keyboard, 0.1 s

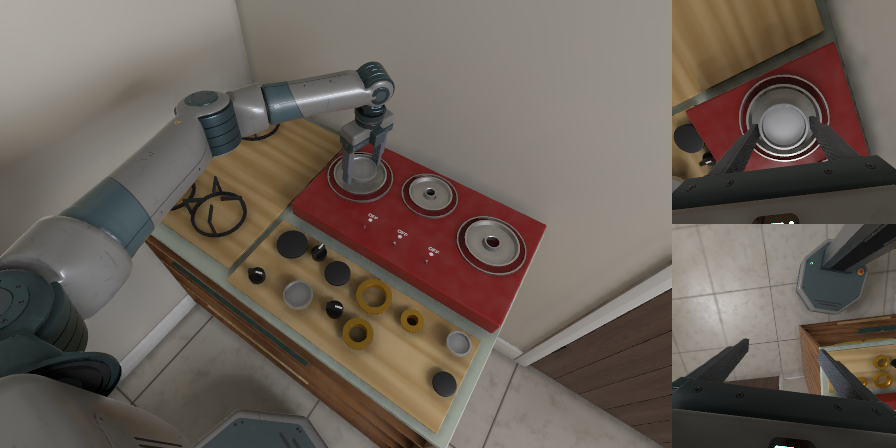R 267 531 -160, 0 100 0, -64 0 77, 128. L 71 725 664, -3 100 1, 77 2 64, 93. Base. Camera 827, 0 83 56, 100 0 0

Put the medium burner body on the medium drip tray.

L> r11 s1
